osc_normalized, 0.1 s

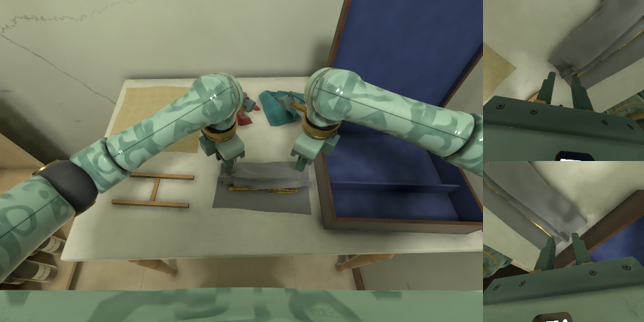R 432 -151 87, -1 0 -100, 83 -56 -1, 30. L 438 43 75, 1 0 -100, -83 -56 -1, 30. Base. Head 0 58. Camera 133 0 565, 53 0 -85, 0 -100 0

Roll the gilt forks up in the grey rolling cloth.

[0.008, 0.007, 0.001, -0.001, 0.001, -0.050, 0.45, 0.009, -0.001, 0.000, -0.001, 0.001, 0.044, 0.46, 0.000, 0.000, 0.000, 0.000, 0.000]
